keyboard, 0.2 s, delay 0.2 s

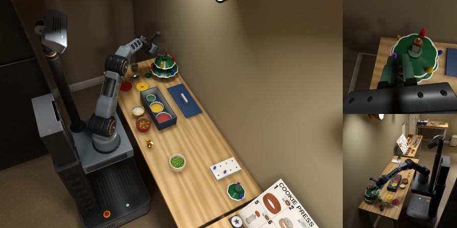R -28 1178 1448, 55 66 50, 68 -1 -73, 13. Base. Camera 1397, 5 79 61, 100 -6 0

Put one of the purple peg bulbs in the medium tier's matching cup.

> d4 f10 w10 x5
